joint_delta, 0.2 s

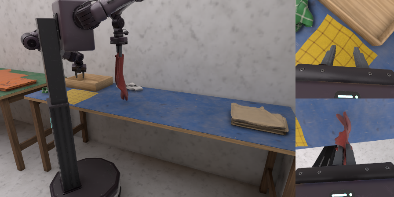R joints 118 14 -104 122 -70 19 165, 322 -1 377, 0 0 -100, 55 -83 0, 5. L joints -66 -2 14 135 29 -58 37, 130 422 156, 8 46 -88, 94 -32 -8, 43. Torso joints 907. Base. Camera -232 -1310 576, 48 81 -35, 86 -51 0

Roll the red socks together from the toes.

R489504501517499486546498 L500500500500499500500500 B500500500
